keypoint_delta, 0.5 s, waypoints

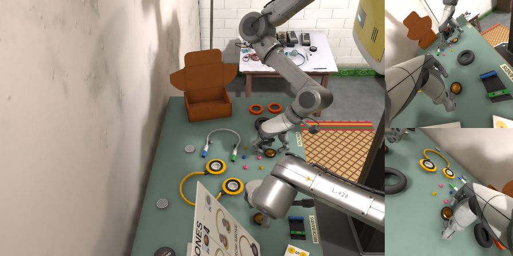R 205 875 841, 0 100 0, -100 0 3, 30, tips 14 19 122, 16 82 124, 7 47 80, -11 43 71. L 136 842 586, 0 100 0, 13 0 -99, 29, tips 14 -19 122, 17 -82 124, 7 -47 80, -11 -43 71. Camera 887, -4 67 75, 100 6 0

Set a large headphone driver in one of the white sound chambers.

R500508500491499499511499500t501507500i501493500m500500499r500500500 L500500500499500505501500496t500500500m500500499r500500500
